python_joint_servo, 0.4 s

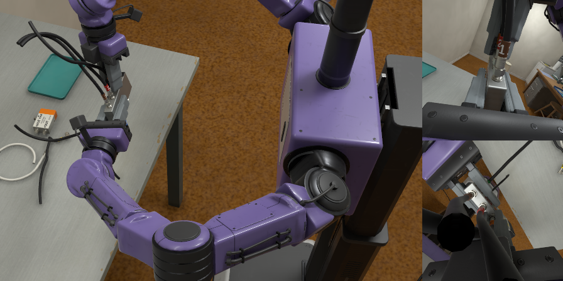R joints 126 15 67 73 -7 -106 26, 510 -18 1154, -14 16 -98, 84 -50 -20, 11. L joints 112 42 51 101 54 -56 84, 500 1 1110, -4 -100 1, -97 4 26, 24. Torso joints 764. Camera 231 833 2049, 4 -63 -78, -99 -11 4
right.servo_j([2.206, 0.261, 1.167, 1.275, -0.129, -1.858, 0.447])
right.gripper.move(0.011)
left.servo_j([1.957, 0.738, 0.886, 1.763, 0.942, -0.982, 1.459])
left.gripper.move(0.024)
torso.move(0.764)

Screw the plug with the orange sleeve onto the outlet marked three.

right.servo_j([2.111, 0.258, 1.260, 1.191, -0.080, -1.996, 0.124])
right.gripper.move(0.026)
left.servo_j([1.960, 0.737, 0.884, 1.762, 0.940, -0.977, 1.460])
left.gripper.move(0.000)
